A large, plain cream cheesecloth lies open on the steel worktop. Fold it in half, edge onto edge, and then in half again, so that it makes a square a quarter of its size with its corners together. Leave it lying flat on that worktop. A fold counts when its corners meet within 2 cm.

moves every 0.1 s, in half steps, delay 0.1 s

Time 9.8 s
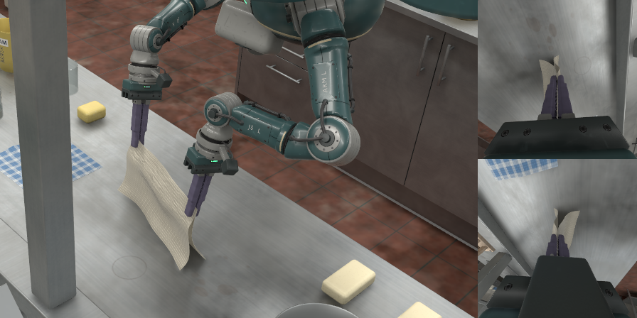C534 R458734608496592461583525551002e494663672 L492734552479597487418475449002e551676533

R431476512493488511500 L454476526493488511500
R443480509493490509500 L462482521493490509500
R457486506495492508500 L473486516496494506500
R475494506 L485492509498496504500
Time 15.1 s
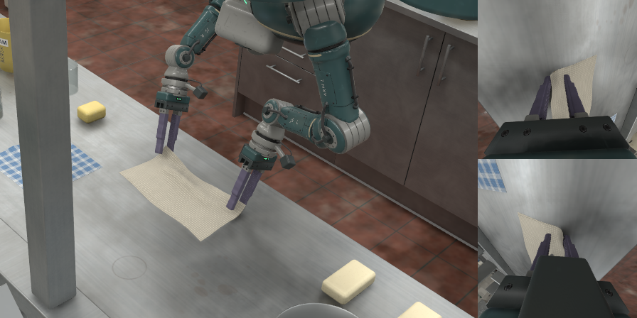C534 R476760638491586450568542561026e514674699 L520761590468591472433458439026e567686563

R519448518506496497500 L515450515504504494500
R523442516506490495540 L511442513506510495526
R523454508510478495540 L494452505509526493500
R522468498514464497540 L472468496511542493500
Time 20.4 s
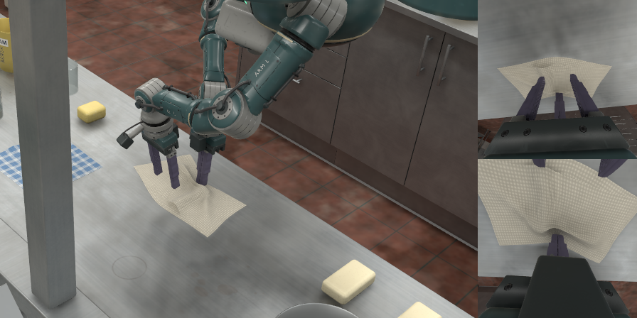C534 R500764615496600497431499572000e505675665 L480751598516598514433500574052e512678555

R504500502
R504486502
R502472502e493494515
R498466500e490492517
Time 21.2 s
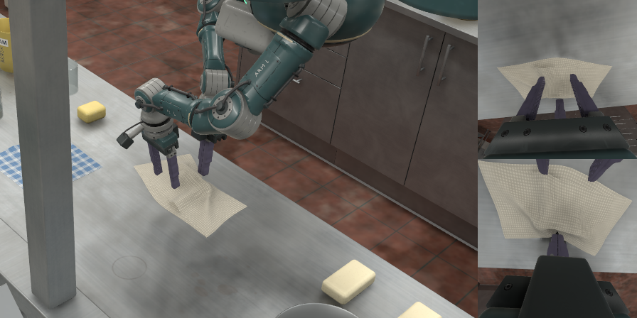C534 R501757616496600497431499572000e502673668 L481751598516598514433500574052e512678555

hold
R500500500500498500540
R500500500500498500540
R500500500500500500540
R500500500500502500540
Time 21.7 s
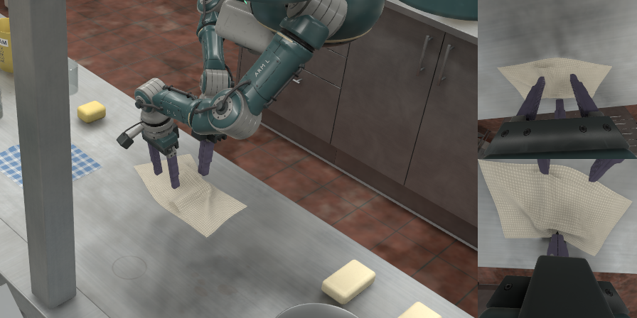C534 R501757616496600497431499572001e502673668 L481751598516598514433500574052e512678555

R500500500500500500540
R500500500500500500536
hold
hold
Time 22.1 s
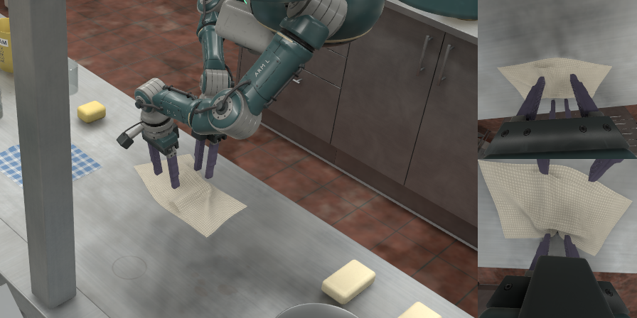C534 R501757616496600497431499572037e502673668 L481751598516598514433500574052e512678555

hold
hold
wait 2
R499498508500502498500 L520498498498498502460
R501494516500506498462 L541498495496496506460
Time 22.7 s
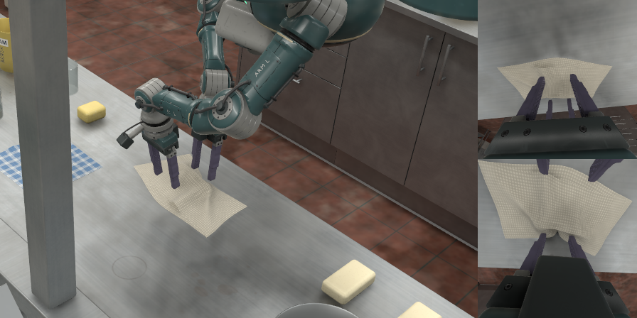C534 R501757616496600497431500572046e502673668 L481751598515598514433500574052e513679554

R502490522502510496500 L559498493493496507460
R502488526502512496500 L569498492493494507500
R499488534502514496500 L579502493491492507500
R492490543504518496500 L589506498489492509500
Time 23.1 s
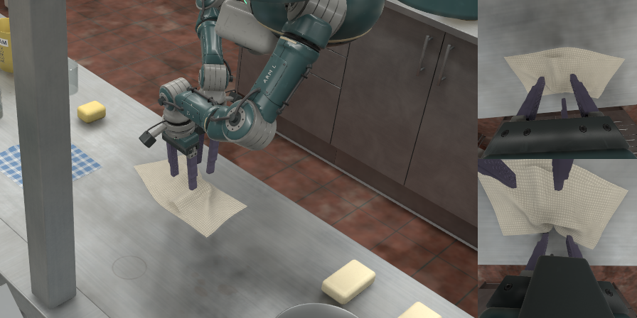C534 R501755621498600498437500577028e501672674 L494750597509599509430500571052e523681547

R481498553504524496500 L592512508489492509500
R475506556502530498500 L589520516491492507462
R471516556500530500500 L575528520494494505500
R470524550500526500500 L561534519494496505500
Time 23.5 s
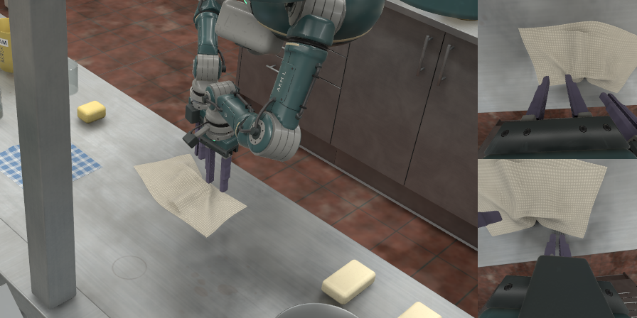C534 R497755632500600500452500588007e501671683 L513754599502600503426500567023e534685547

R477534534500518500500 L537542515
R489540517500510500500 L517544508498498502500
R496536506 L506536503
R498526502 L504526500
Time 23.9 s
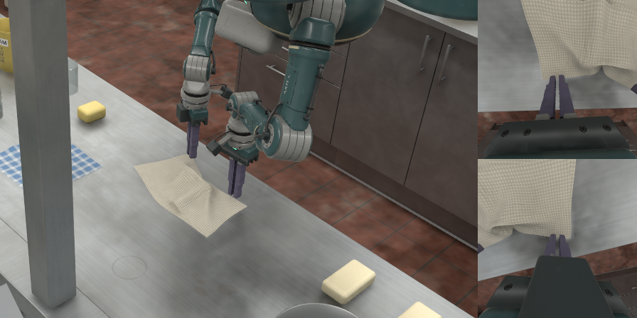C534 R493762638501600500463500593007e504673684 L520762601500600500425500566006e538687551

R494512501500494502500 L500514496500502500500
R488504503500488500500 L503504490500504500500
R484504505500486500500 L503502486500506500500
R482502504500484500500 L505502484500506500500
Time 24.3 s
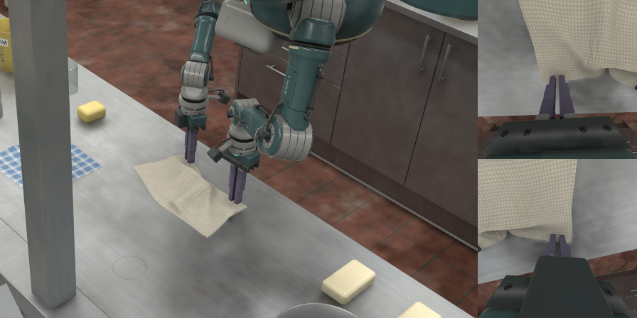C534 R491764639500600500458500591007e503672683 L520765600500600500426500567006e538686550

R481502506500484500500 L505502484500506500500
R480502504500484500500 L505502484500508498500
R482502504500482500500 L503502486500508498500
R482502504500482500497 L501502486500506500500
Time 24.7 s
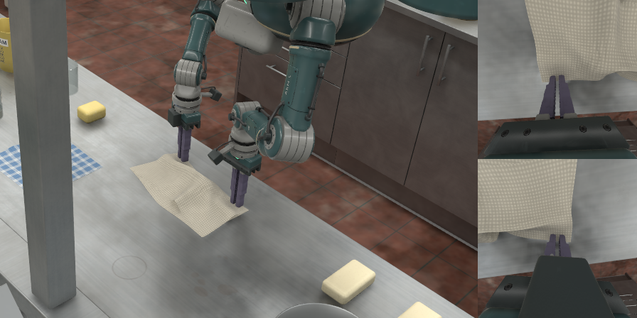C534 R487764640500600500448500585007e501671682 L521765598500600500429500571006e538685548

R482502504500484500500 L503502488500506500500
R482502502502484500500 L503502488498506500500
R486502503502486500500 L501502490498506500500
R488502501500488500507 L501502490500506500500
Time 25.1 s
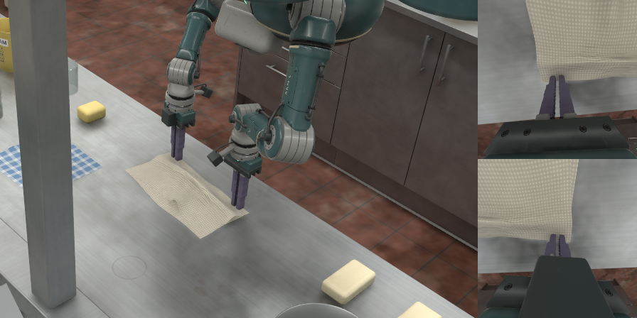C534 R483764641500600500438500578000e500670680 L522765596500600500432500574006e538685546

hold
hold
hold
hold
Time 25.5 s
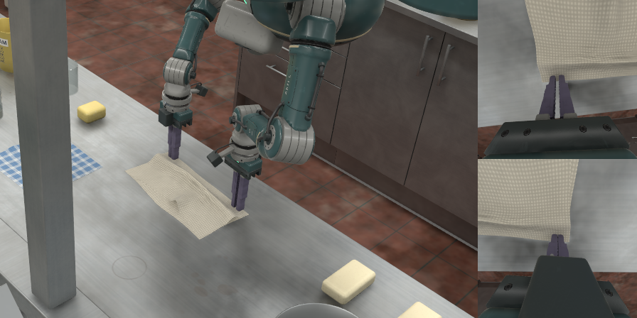C534 R482764640500600500435500576007e500670680 L522765595500600500434500575006e538684546

hold
R502486498 L500482498500500498500
R507468493500500500540 L494460499500500498540
R516456481500500500540 L476446504502500498540
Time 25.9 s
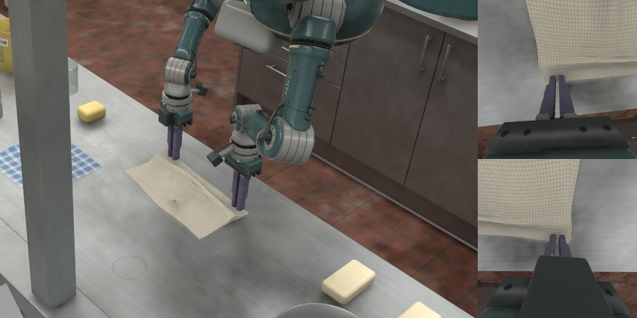C534 R483762640500600500435500576011e499668682 L522762595500600500434500575006e537684544

R527456470500500502540 L457448506502500496540
R538472455498500502540 L431464508504500494540
R547488444498500502538 L411484510504502494540
R549500442498500502500 L403498510504502494540
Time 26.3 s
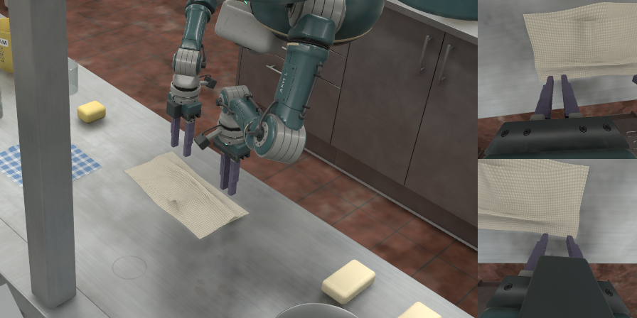C534 R489755633499600499435500576047e498668680 L510753596503600503434500575025e528682545

R549506444498500502500 L405504510504500494540
R544510452498502502500e521526466 L417512509504500496538
R536514459498502502500 L429520510504502498500
R527516468498500502500 L445522509502502498500
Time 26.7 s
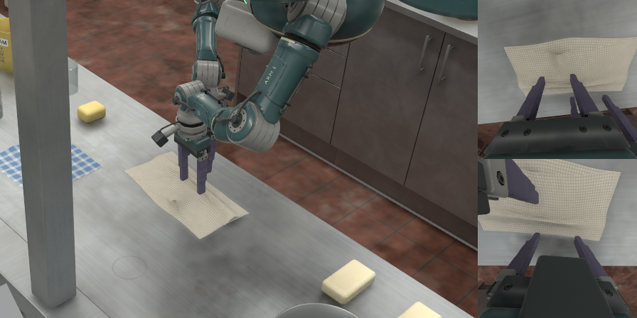C534 R499756621497600498436500576072e502673672 L491755598507600506435500576061e518681553

R518512479 L459520507
R511508489 L480514504
hold
hold
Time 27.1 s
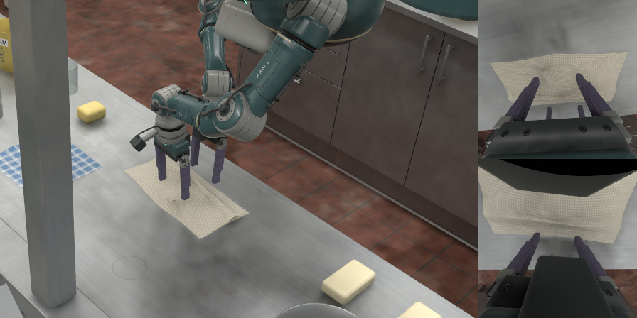C534 R502759617496600497435500576072e503674669 L484758600508599506435500576076e515680557

L500500500
L500502500
R500510498 L500510500
R502520496 L500520500500498500500
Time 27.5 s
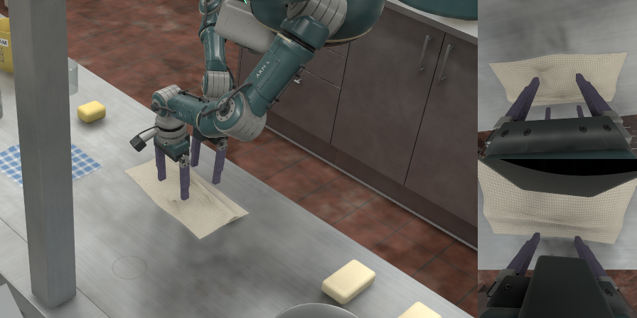C534 R502759617496600497435500576072e504675669 L484758600508599506435500576076e515681557

R502524496500498500500 L500524500
R500522498 L500522502
R500518498 L498518502
R500514500 L498514500
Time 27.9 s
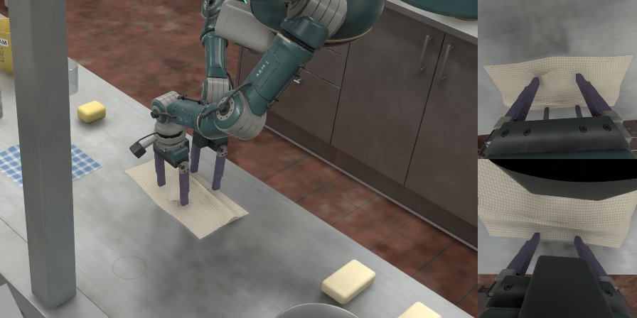C534 R502764617496600497435500576072e506676666 L484763600508599506435500576076e515681560

R500508500 L496508498
L493502493
L491502489
L489502489
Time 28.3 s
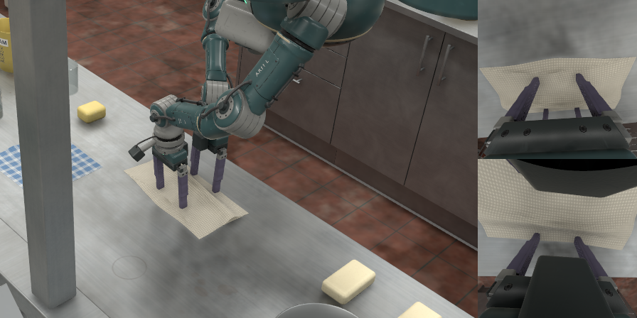C534 R502765616497600497435500576072e506676666 L483764600508599507435500576076e514681560

L489502489500500500500
L491502489
L495502492
hold
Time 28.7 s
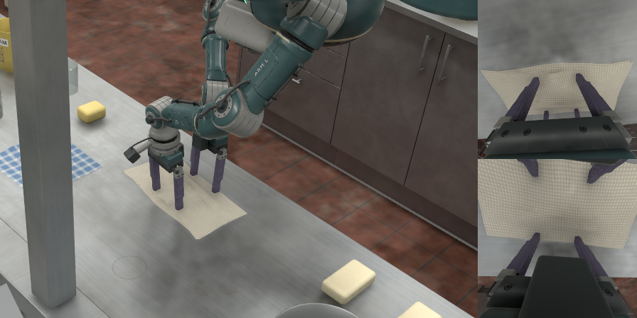C534 R502765616497600497435500576072e506676666 L481764598508599507435500576076e513680560

hold
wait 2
R502504502500500500493 L498502496
R502504502500500500490 L497502494
R504504502500500502490 L495502494
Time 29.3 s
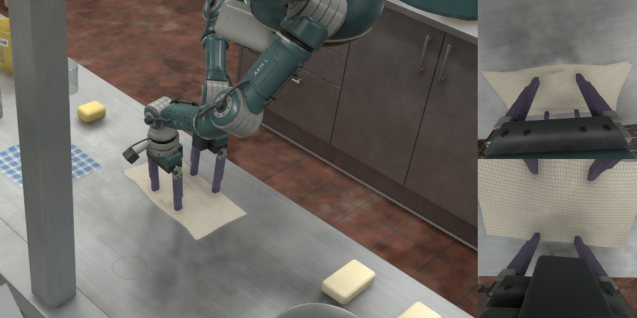C534 R502765616497600496434500576072e506676666 L481764598508599507435500576076e513680560

R504504504500500500490
hold
R504504504502500500490
R504504504502500500490
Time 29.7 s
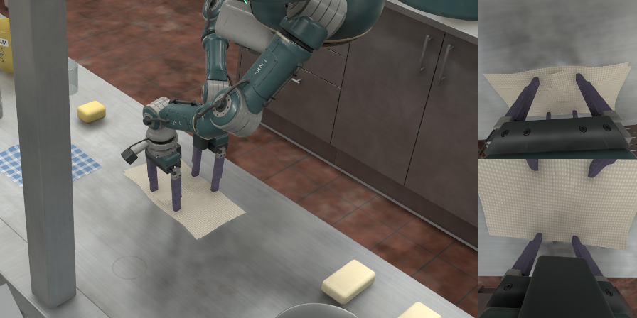C534 R502764616496600496435500576054e506676667 L480764597508599507435500576076e513680560

R504504502500500500490
R504504504500500500490
R506504503500500498490 L502502498
R506504504500500498490
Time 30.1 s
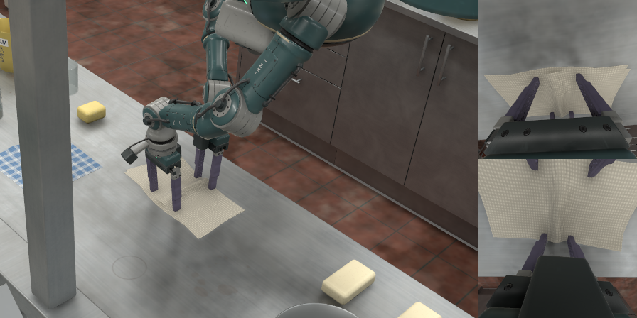C534 R503764617496600496434500575034e506676667 L480764597508599507435500576076e513680560

R504504504500500498490 L500502498
hold
R500504502 L502502498
hold
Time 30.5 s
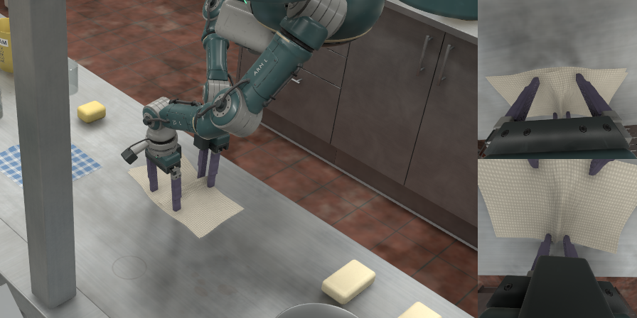C534 R503765617496600496434501575025e506676667 L480764597508599507435500576076e513680560

hold
R500502500502500500490
R500502500502500500490
R500502500500500500494
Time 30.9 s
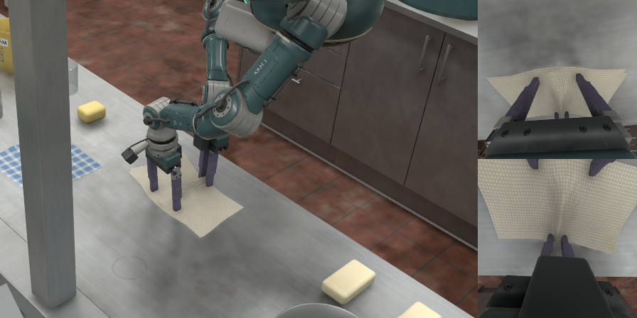C534 R503765617496600497434500575015e506676666 L480764597508599507435500576076e513680560

R498500500500500500493
R496498500500500500495
R496496498
R496496498
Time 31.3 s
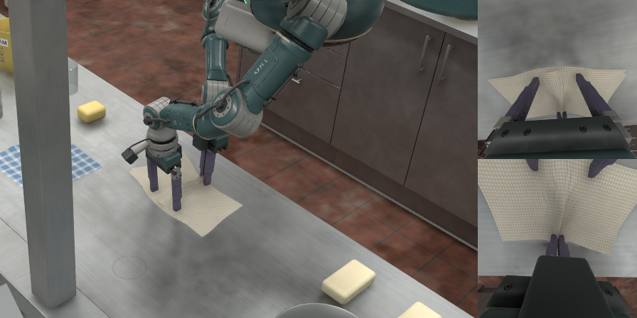C534 R502764616497600497434500575003e506676666 L480764597508599507435500576076e513680560

hold
R498500498
R498498498
R498494498 L502492498500500498500
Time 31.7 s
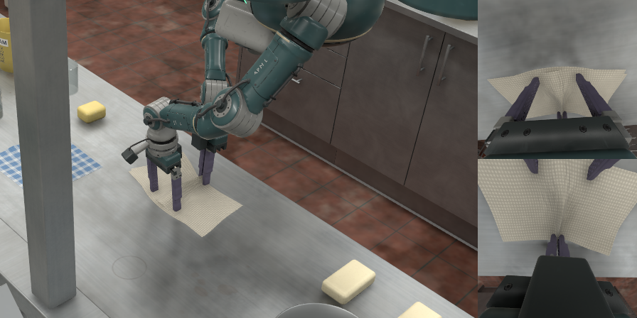C534 R502764616497600497434500575003e505676666 L480764597508599507435500576076e513680560

R498490500 L502482498502500498490
R500488500 L500474500504500496472
R500486498 L500470500
R498484498 L500466500502500496500
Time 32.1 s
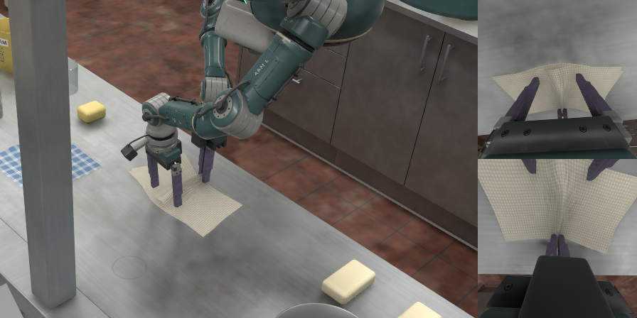C534 R502761616497600496434500575003e504675667 L480759597510599509435500576067e513679557

R498484500 L500466498504500496500
R500484500 L500472498504500494500
R500488500 L502478498
R500494500 L502486500
